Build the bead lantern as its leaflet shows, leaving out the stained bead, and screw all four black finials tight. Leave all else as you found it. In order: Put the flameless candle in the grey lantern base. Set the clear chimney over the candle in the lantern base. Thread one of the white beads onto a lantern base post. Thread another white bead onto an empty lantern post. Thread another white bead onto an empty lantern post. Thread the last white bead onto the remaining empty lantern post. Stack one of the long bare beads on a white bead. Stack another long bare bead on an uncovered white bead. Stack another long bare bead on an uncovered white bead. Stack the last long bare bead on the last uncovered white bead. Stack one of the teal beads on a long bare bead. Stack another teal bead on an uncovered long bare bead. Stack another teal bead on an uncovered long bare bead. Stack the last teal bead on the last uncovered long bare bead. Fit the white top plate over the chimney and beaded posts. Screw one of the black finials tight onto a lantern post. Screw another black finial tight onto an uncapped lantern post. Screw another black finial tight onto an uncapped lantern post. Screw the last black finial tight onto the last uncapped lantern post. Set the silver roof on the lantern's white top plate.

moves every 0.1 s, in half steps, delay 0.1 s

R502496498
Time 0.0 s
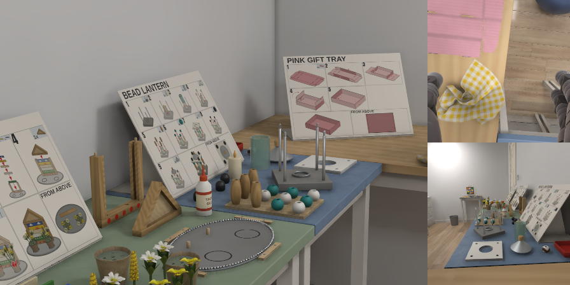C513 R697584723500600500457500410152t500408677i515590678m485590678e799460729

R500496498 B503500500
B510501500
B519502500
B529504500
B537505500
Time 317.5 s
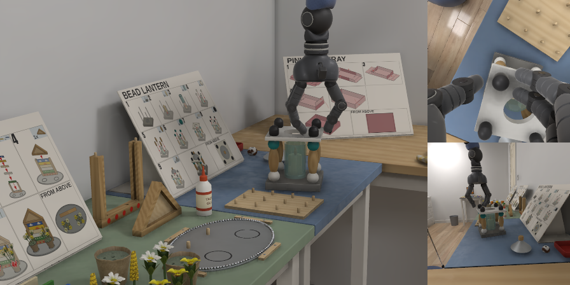C513 R559590691500600500402500482042t500467677i515532678m485532678e649466738

R500498500500402500500
R502498500500404500500e498482492
R502496500500404500500
R502496500500404502500
R500496500500404502500
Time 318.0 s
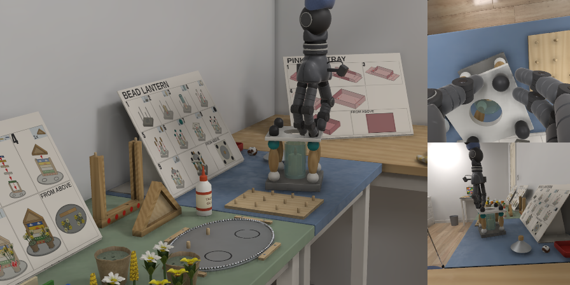C513 R559591691501600500445500416042t500467677i515532678m485532678e648461736

R500498500500404500500
R500496498500404500500
R500496498500404500500
R500496498500402502500e496482490
R500496498500402502500
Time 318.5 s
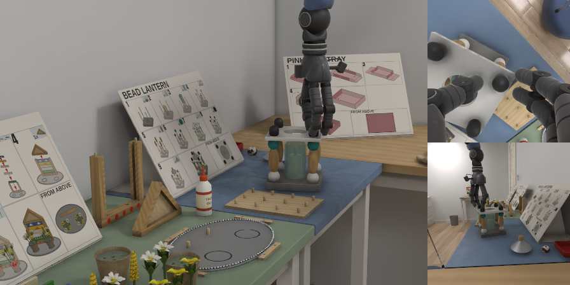C513 R559591692501600500531500405042t500467677i515532678m485532678e647457733

R500496498500404502500
R498496498500404500500
R500498496500404500500
R500498496500404500500
R500496496500402502500
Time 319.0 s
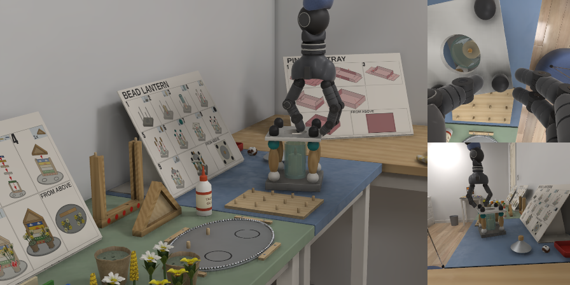C513 R558591692501600500593499464042t500467677i515532678m485532678e645451730

R502496496500404502500e496484488
R502496496500404500500
R502496496500404500500
R502496494498404502500
R502498496498404502500
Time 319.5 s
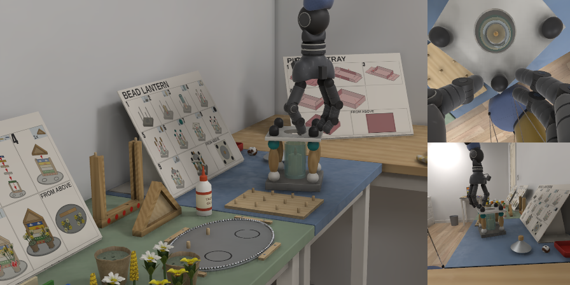C513 R558591691500600501587499550042t500467677i515532678m485532678e643445726

R504496498500402500500
R504496496500404500500e490480484
R502496494500404500500
R502496496500404502500
R504500498500404502500
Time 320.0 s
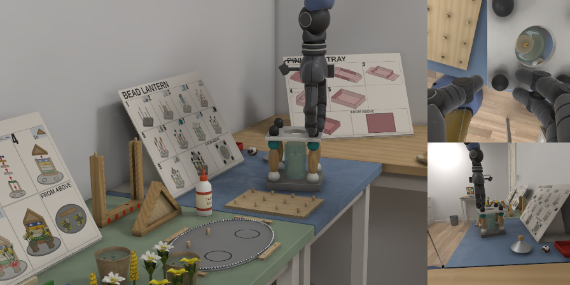C513 R558591690500600500515500599042t500467677i515532678m485532678e641440722

R506504498500404500500
R506504498500418500500
R502502496500454500500
hold
R502496498
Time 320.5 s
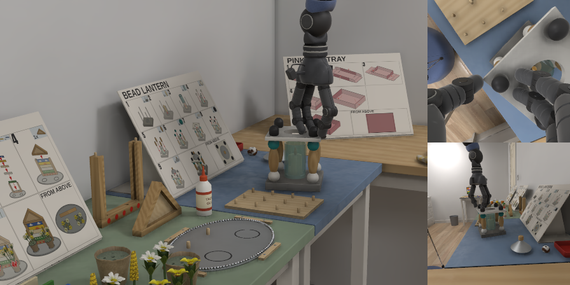C513 R558592690500600500452500588042t500467677i515532678m485532678e640437720

hold
Rt500505500i500495500m500494500
hold
Rt500505500
R502498498t500505500i500495500m500494500
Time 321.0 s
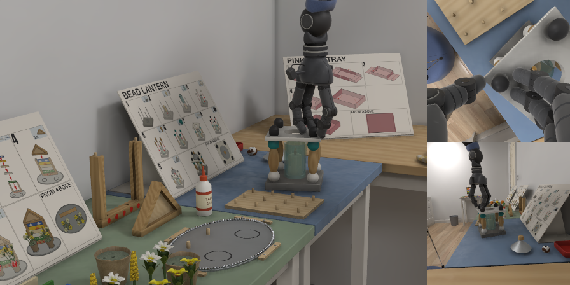C513 R558592690500600500453500588033t500471677i515528678m485526678e640437720

Rt500505500i500496500m500494500
Rt500505500i500495500
Rt500505500i500495500m500494500
Rt500505500i500496500m500494500
Rt500505500i500495500m500494500
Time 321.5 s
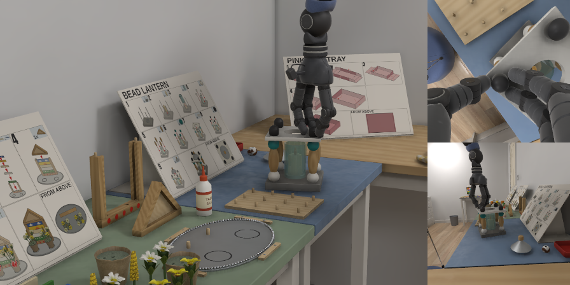C513 R558592690500600500453500588019t500478677i515521678m485519678e640437720

Rt500499500i500495500m500499500
Rt500499500
Rt500504499i500499500m500496499
Rt500515495i500493497m500488496
Rt500522491i500487494m500483493
R502496498500514500500
R500496498500552500500m500483493e502512510
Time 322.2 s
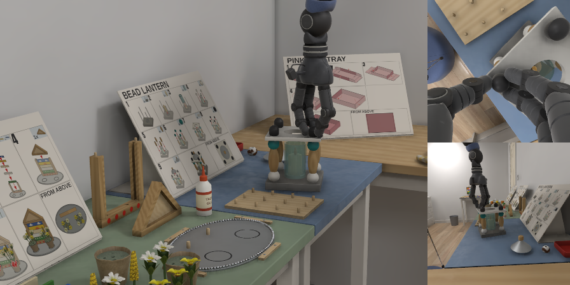C513 R558592690500600500453500588014t500481677i515517677m485517678e640437720

R498496498500584500500m500484494
R498496498500596500500t500520491i500487495m500483493
R498496500500598500500t500523489i500485494m500480492
R500496500500598500500t500526488i500483493m500478491
R500496502502600500500t500526487i500483493
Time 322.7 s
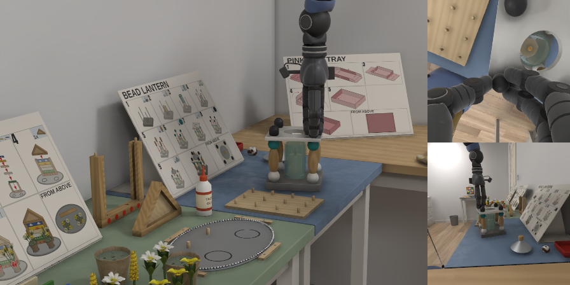C513 R558592690500600500520500598013t500481676i515516677m485516678e641441723

R500496502502600500500e506520516
R500496502500600500500
R500496502500598500500
R502496502502598500500
R502496502502598500500
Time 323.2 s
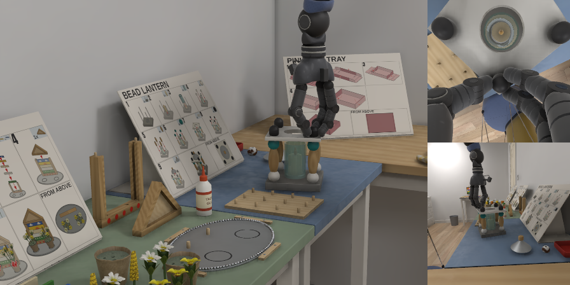C513 R558592691500600500593500536012t500481676i515516677m485516678e643448728

R502496502502600500500
R504498504502600500500e506522514
R504500502502598500500
R506500502502598500500
R506502502500596500500
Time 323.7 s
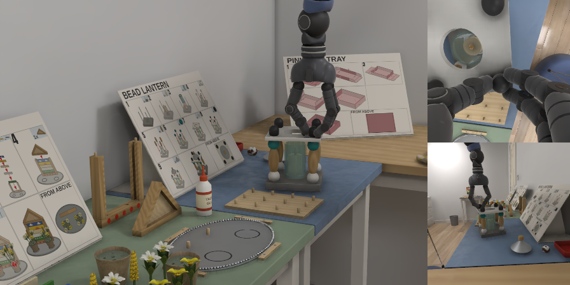C513 R558592691500600500590500456012t500482676i515516677m485516678e644452730

R506502502500588500500
R506502500502576500500
R506502500502572498500
R506502498502572498500
R506502498502572498500e500514508
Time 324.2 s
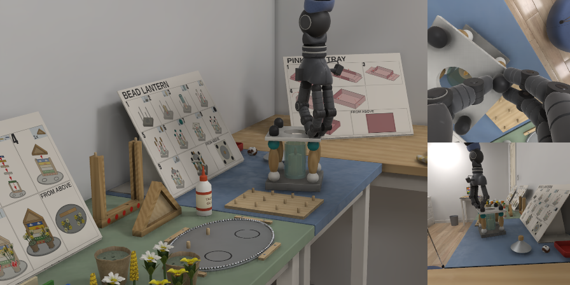C513 R558592692500600500534500406012t500482676i515516677m485517678e647458734

R506502498500570500500
R506502498500572500500
R506502498502568498500t500525488m500477490
R502500498502544498500
R500498498i500488495
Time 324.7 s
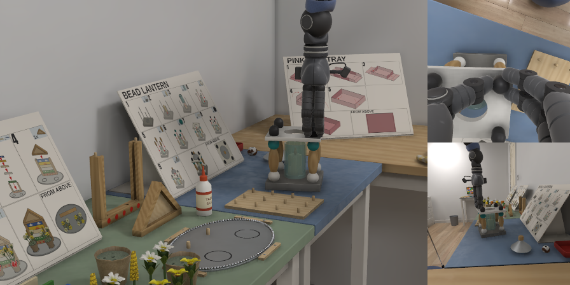C513 R559592691500600499467499406011t500482676i515512676m485519678e648462736

hold
Rm500473489
hold
hold
R500500498502532498500
R500502498502564498500
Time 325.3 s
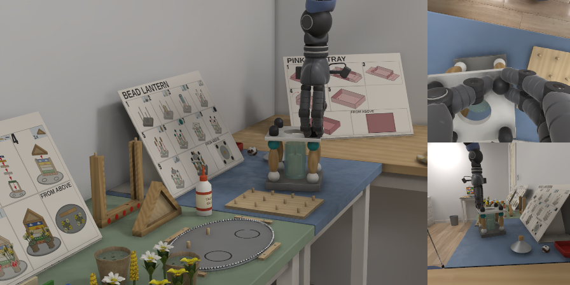C513 R559592691500600499457499410011t500482676i515511676m485519678e648462736

R500502498502580498500i500491496m500475490
R500502500502576500500e498514506
R500500500500548498500
R500498502500520498500
hold
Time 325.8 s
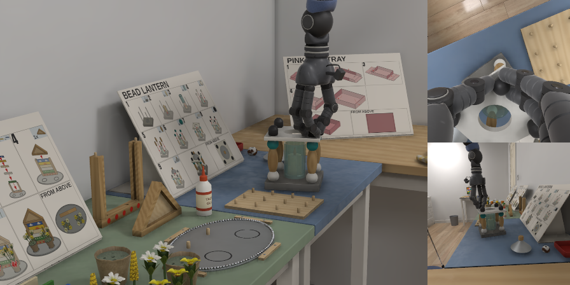C513 R559592690500600499420499441009t500483675i515509676m485521679e649465737

Ri500494497
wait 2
R500500502502526498500
R500502502502552498500
R502504502500564498500
R502502502500560496500i500496498m500471489
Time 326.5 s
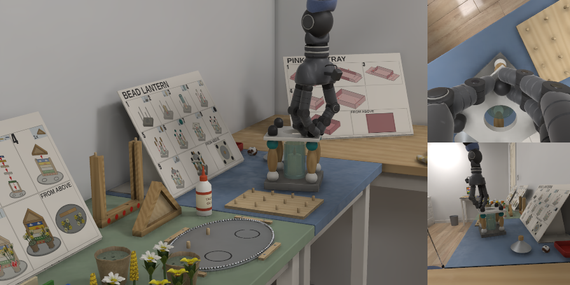C513 R559592690499600500410499456008t500484675i515508675m485522679e649466738

R500502504500538496500t500522489i500499499
R500500504
Ri500502500m500470488
R502500504502504498500
R502500504
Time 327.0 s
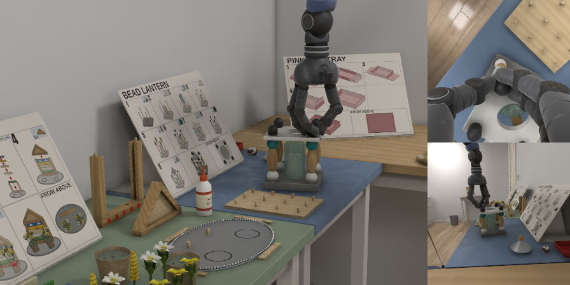C513 R559592690499600499402499482007t500484675i515505674m485523679e649467739

R502500504500502498500i500503501
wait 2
Rt500517492m500476491
Rt500506498i500501501m500492498
Rt500499500i500501500m500501500
Rt500498500i500502500m500502500
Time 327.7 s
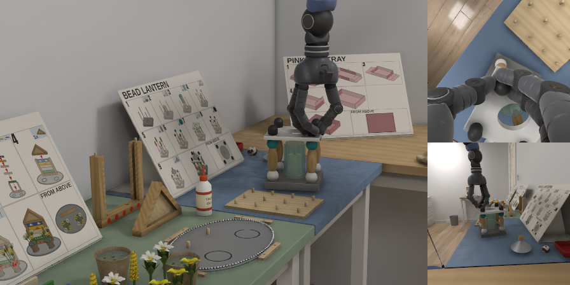C513 R559592690499600499402499482007t500484675i515505674m485523679e649467739

Rt500497500i500504500m500503500
Rt500496499i500506500m500504500
Rt500493500i500518503m500505500
Rt500494501i500523506
Ri500527507
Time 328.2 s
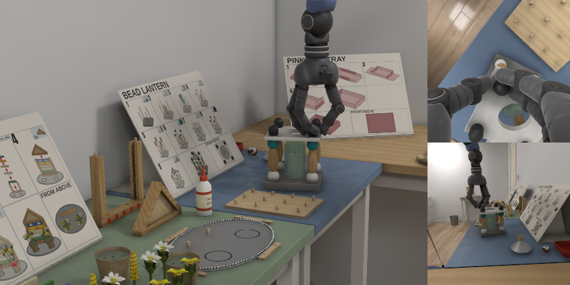C513 R559592690500600499401500483015t500479675i515506672m485526678e649467739

Rt500498501i500527507
R498496504i500526507m500497499
R500474500i500507502m500497499
R502448500i500495500m500496500
R498442522i500489498m500496500
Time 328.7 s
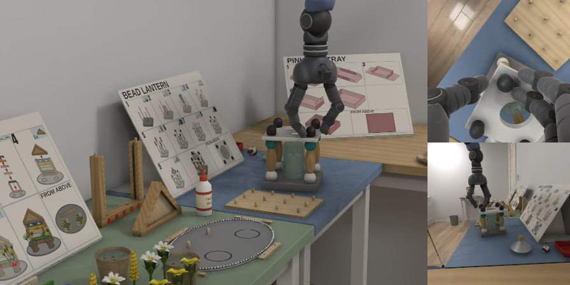C513 R559590691500600499401500483036t500475676i515537680m485529678e649466738

R493452550i500490498e522458482
R485476580i500494499e516452478
R481494600e510476490
R480510608e504508504
R482518610
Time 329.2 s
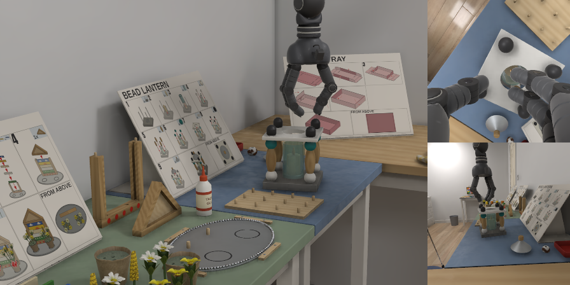C513 R556582707500600499401500483028t500474676i515525678m485525678e655457734

R482524606
R481526602
R481530602
R481534602
R481538600504498500500e466526508
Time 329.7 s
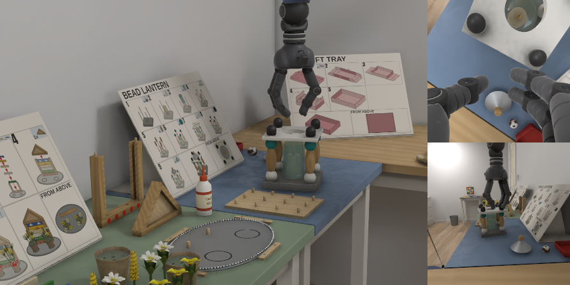C513 R550589736500600498401500483028t500474676i515525678m485525678e653462737

R481544600e460528509
R483550594e460536511
R485556590502500502500e458542511
R489556568e464544511
R495548540
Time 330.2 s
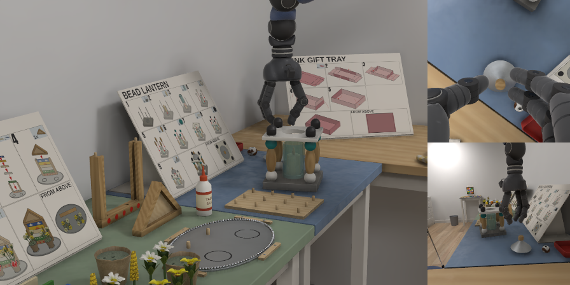C513 R545601762501600498402501482028t500474676i515525678m485525678e643469739

R498526516
R502506502
hold
R502498496
R502502498
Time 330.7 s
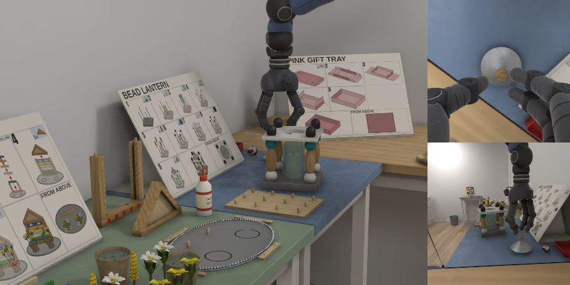C513 R544608768500600499402500482028t500474676i515525678m485525678e641474740

R502518498
R500536496
R500540496
R502530496
R504514498
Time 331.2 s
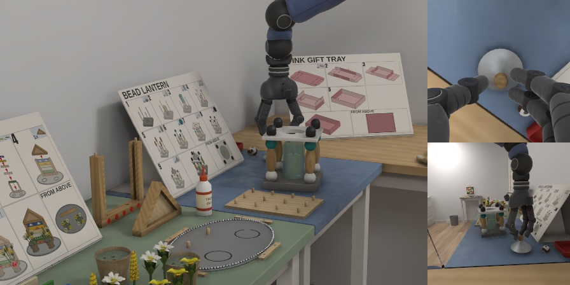C513 R544616768501600499402500482028t500474676i515525678m485525678e638478741

hold
R502496498
hold
Rt500504500i500496500m500496500
Ri500495500m500495500
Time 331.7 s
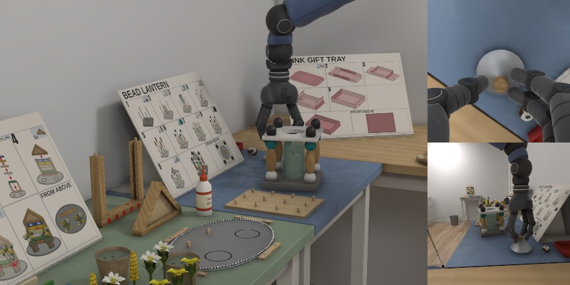C513 R544617768500600499402500482028t500475676i515525678m485525678e638479741

Rt500505500i500495500m500495500
Rt500504500i500495500m500495500
Rt500504500i500495500m500495500
Rt500504500i500495500m500495500
Rt500504500i500495500m500495500
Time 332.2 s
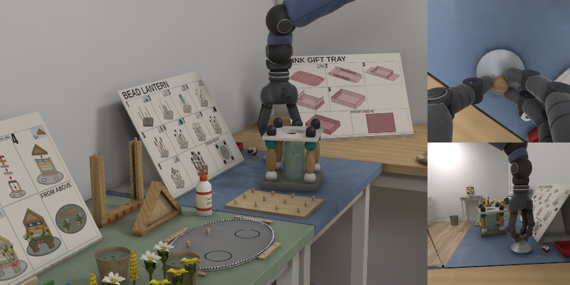C513 R544617768500600499402500482012t500482677i515516678m485517678e639479741

Rt500499500i500495500m500499500
Rt500503499i500498499m500497499
Rt500507497i500495497m500494497
Rt500511496i500494497m500492497
Rt500509497i500495498m500494498
R502492496m500494498
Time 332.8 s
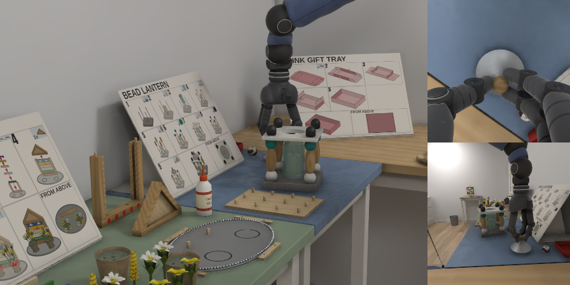C513 R544618768500600499402500482010t500483676i515514678m485515678e639479741

R502472496
R502448496t500508497i500495498m500493497
R504420488
R504402478e512452484
R503396464t500509496i500494498m500492497e512444480
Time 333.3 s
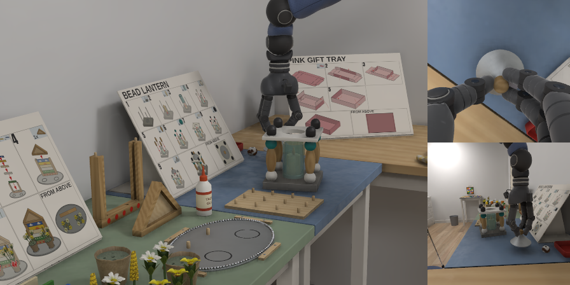C513 R544609767500600500402500482009t500483676i515514678m485515678e641474740

R505402452t500510496i500493498m500491497
R507410440t500511496
R507420430
R507430420i500493497
R509438412m500490496
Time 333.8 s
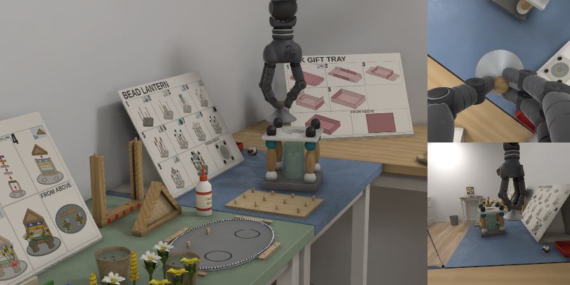C513 R545583752499600500402500482009t500484676i515514678m485516678e650459735

R509446404
R511456400500502498500e506476488
R511466396e502480490
R510474394e498488494
R508486394e494496498
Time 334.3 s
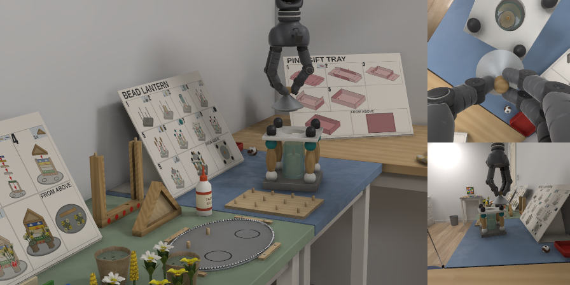C513 R547572729500600501401500483008t500484676i515514678m485515678e653452732

R509498398e488500500
R509512418e486508504
R507520442e486516508
R504516470e492516508
Re498510506
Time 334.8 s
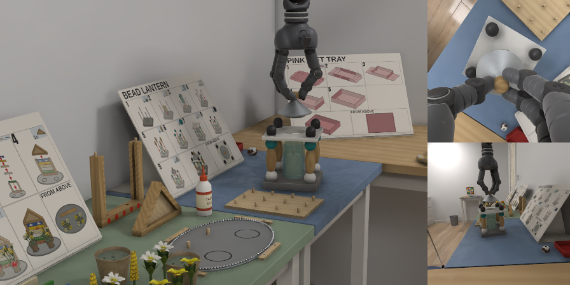C513 R549573706500600501401501483008t500484676i515514678m485515678e649452731

hold
hold
R500512496496500504500
R498526498494500506500
R500530500
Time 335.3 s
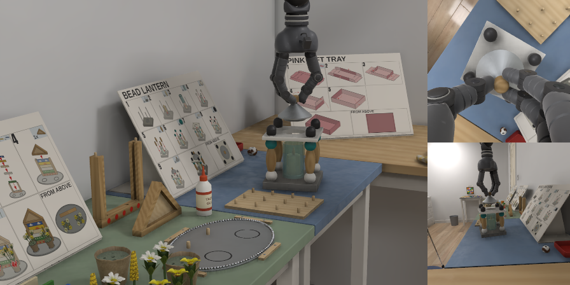C513 R549575706499600499401499483008t500484676i515514678m485515678e650454732

R502524500
R502518496
R502514496
R502512498
R502512498
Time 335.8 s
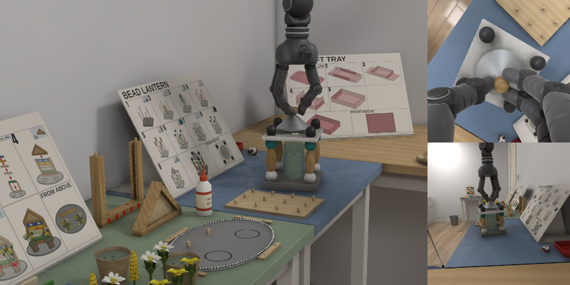C513 R548582706498600498401498483008t500484676i515514678m485515678e650459735

R502508498
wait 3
Rt500508497i500495499m500493498
Rt500503499i500498499m500498499
Rt500499500i500501500m500501500
Rt500498500i500502500m500502500
Rt500497500i500503500m500503500
Rt500496500i500504500m500504500
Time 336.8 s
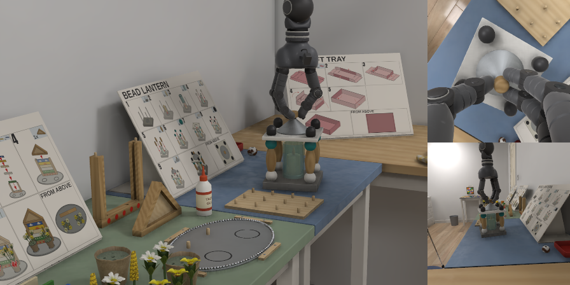C513 R548584706498600498401497483012t500482676i515516678m485517678e649460735

Rt500487500i500514500m500513500
Rt500483500i500520500m500518500
Ri500516500m500514500
hold
hold
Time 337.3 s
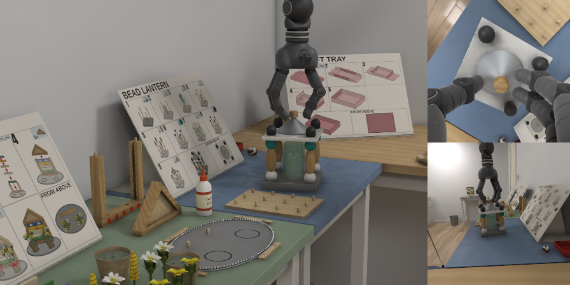C513 R548584706498600498401497483045t500466677i515533678m485533678e649460735

Rt500499500
R502494498
R502476498502500500500
R502454496504500498500
R506430494504500496500
R512418492
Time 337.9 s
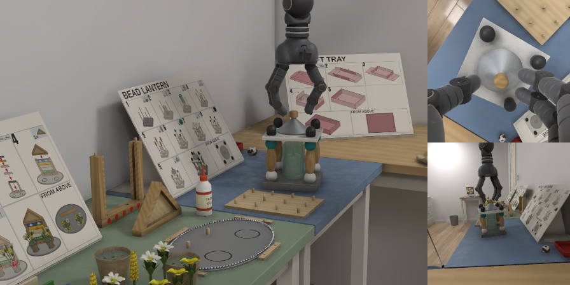C513 R548580706498600499401498483050t500463676i515536678m485535678e650457734

R530420484e534462482
R548434475e546454475
R552456473e542448469
R544474475e532464478
R524490486
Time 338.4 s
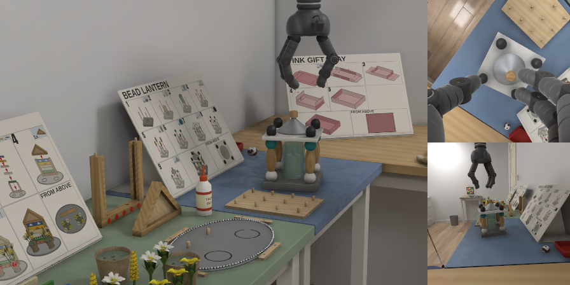C513 R557563702499600500401499483050t500463676i515536678m485535678e660444727

hold
hold
hold
hold
hold
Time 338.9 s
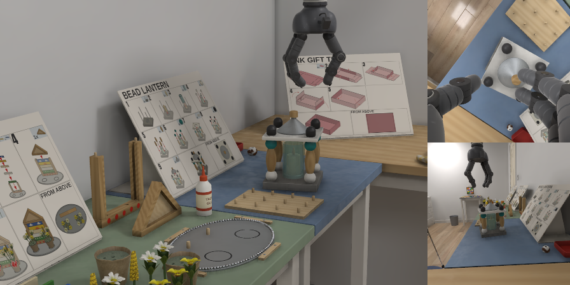C513 R559562701500600500401500483050t500463676i515536678m485535678e662442726

R504494496
R504496496
R502496496
hold
hold
